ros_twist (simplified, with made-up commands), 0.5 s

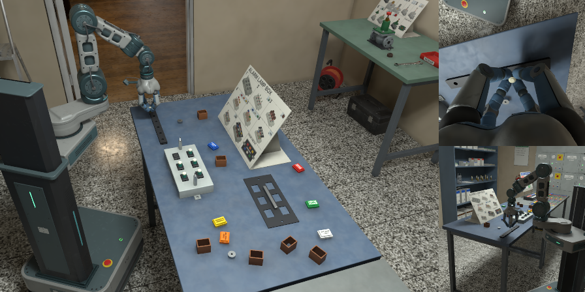R 341 -277 79, 1 0 -100, 90 -44 1, 10, tips 0 -14 157, 15 0 157, 0 15 158, -14 0 157. Base. Camera -1126 -929 1045, 78 17 -60, 23 -97 3

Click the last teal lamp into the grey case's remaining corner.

twist: {linear: {x: -0.197, y: -0.090, z: 0.061}, angular: {x: 0.00, y: 0.01, z: -0.29}}
gripper: {position: 0.000}
thumb: {thumb_x: 0.000, thumb_y: 0.000, thumb_z: 0.000}
index: {index_x: 0.000, index_y: 0.000, index_z: 0.000}
middle: {middle_x: 0.000, middle_y: 0.000, middle_z: 0.000}
ring: {ring_x: 0.000, ring_y: 0.000, ring_z: 0.000}
cmd_vel: {linear: {x: 0.000, y: 0.000}, angular: {z: 0.000}}
